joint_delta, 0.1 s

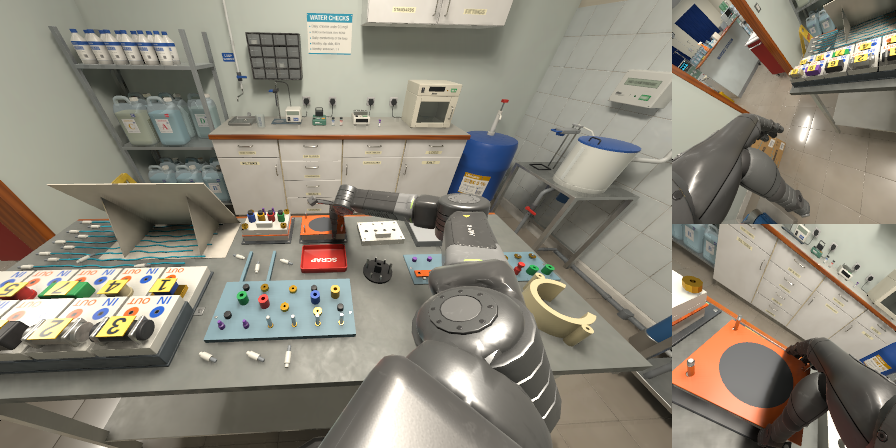R joints 55 73 -66 82 44 -52 72, 513 -569 36, 12 2 -99, 70 -71 7, 96, tips 15 -16 120, 21 111 122, 4 109 125, -13 109 121, -28 101 104. L joints 74 103 -23 100 103 -102 5, 260 522 423, 0 0 -100, -100 0 0, 96, tips 15 12 123, 21 -106 124, 4 -106 125, -13 -107 122, -28 -104 102. Torso joints 321. Base. Head -48 38. Camera 58 -65 575, 52 -59 -62, -74 -67 2

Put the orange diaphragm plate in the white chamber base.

R496497499497495503505500t498509502i500492503m500493501r501491502l500500501 B500500500
